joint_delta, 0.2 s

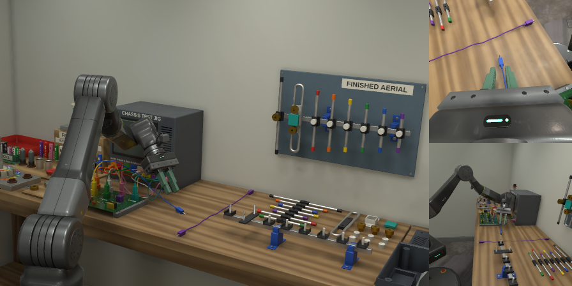R joints -68 53 62 -31 95 -44, 421 434 67, 31 -60 -74, -88 -47 1, 21. Torso joints 320. Base. Camera 99 -1245 644, 26 94 -24, 97 -25 4

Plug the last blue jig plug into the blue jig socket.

R500508510500481510500 B500500500
